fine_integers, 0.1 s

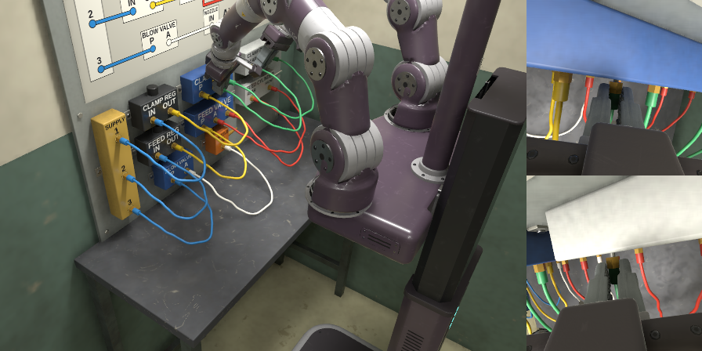R 551 -236 1131, 40 34 -85, 1 -93 -37, 13. L 550 -49 1130, 39 -33 -86, 1 -93 36, 13. Base. Camera -219 857 1693, 45 -67 -59, -81 -58 3
55088,-23586,113111,-27058,948,-5701,1305,55000,-4897,113021,27224,1146,5572,1310,0,0,0

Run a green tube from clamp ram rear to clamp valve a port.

55775,-23690,113171,-27068,991,-5752,0,55723,-4871,112892,27230,1200,5598,0,2,-1,0
